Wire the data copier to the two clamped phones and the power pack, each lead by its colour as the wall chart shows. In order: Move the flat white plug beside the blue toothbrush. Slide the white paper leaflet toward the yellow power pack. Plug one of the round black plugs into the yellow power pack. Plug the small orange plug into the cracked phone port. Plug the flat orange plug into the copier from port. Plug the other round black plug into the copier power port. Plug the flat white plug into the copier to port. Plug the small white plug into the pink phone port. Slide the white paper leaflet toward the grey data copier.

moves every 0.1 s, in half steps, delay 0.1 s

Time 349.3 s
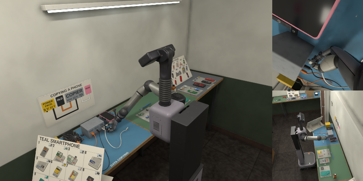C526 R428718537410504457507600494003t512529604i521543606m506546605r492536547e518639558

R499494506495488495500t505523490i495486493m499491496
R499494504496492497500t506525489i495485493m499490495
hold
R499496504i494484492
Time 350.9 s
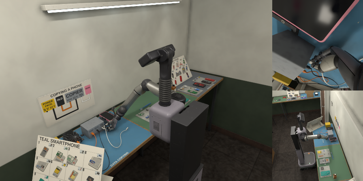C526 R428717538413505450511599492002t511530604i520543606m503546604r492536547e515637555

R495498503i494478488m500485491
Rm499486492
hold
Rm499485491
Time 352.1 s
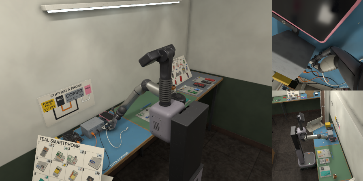C526 R428717538414505450511599492001t511531604i520543606m508546604r492536547e514637555

R491496507
hold
hold
R491496507
Rt510535480i493477487
R488496508
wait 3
R488496508
R486496510
R484496511
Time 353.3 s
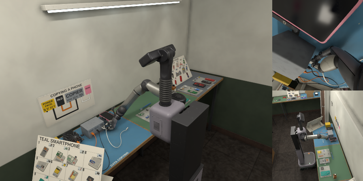C526 R427717538414505450511599492001t511531604i520543606m508546604r492536547e514637554

R484496513
R481496515
R484496513
R483496515
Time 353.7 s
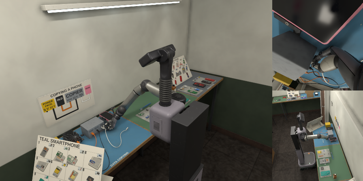C526 R426717539414505450511599492001t511531604i520543606m508546604r492536547e513638554

Rt511535479
R483496515t507534480i494481490m496485491
hold
hold
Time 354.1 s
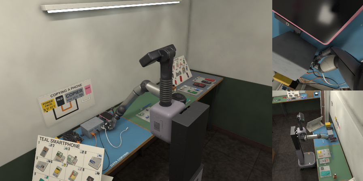C526 R426717539414505450511599492001t510531604i520543606m507546604r492536547e513638554

hold
R486496512t504519493i497490496m499492496
R488496508t501500500i501500500m500499500
R491496507t500498500i500501500m500501500
R495498503t501498500i500503500m500503500
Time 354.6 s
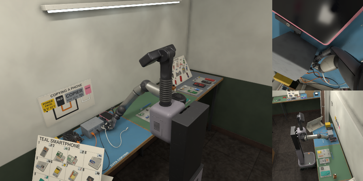C526 R426717539414505450511599492004t509528604i520544606m506547605r492536547e513638554

R498498502t501497500i500504500m500504500
R500500498t502493500i501513500m500508500r500499502
R500500498t502491500i501518499m500509500r500499504
Rt502494500i501517498m499507500r500498505
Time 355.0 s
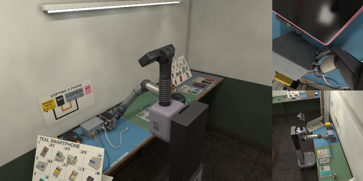C526 R426717540413505451510599492015t510524604i520551606m506553605r492535548e514637554

Ri500511498r500499505
Rt501500500i500501500m499504501r500499504
Ri500496501m499504501r500500503
R503502496i500495501m499505501
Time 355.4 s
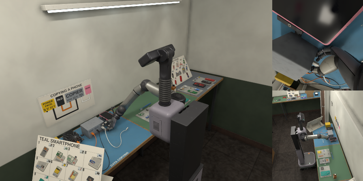C526 R426717540413505451510599492027t512520604i520563604m506556605r492534554e514637554

R509502497i500496501
R514502498m500505501
R526500500t501500500
R539500498
